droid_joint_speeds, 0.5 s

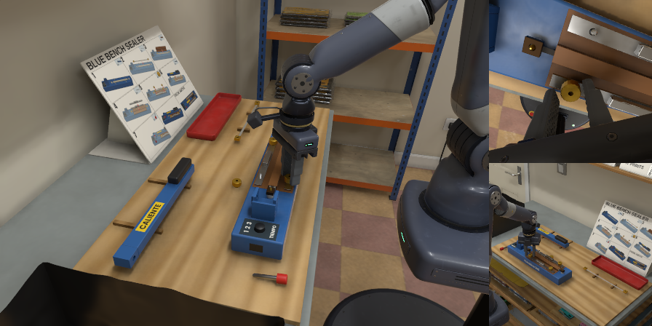R joints -13 25 99 0 56 156, 440 86 950, 0 0 -100, 60 -80 0, 31. Torso joints 488. Base. Camera 381 759 1408, 20 -82 -54, -97 -25 2

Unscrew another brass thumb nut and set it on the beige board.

[0.00, 0.01, 0.00, 0.00, -0.01, 0.03, 0.90, 0.000, 0.000, 0.000, 0.000]
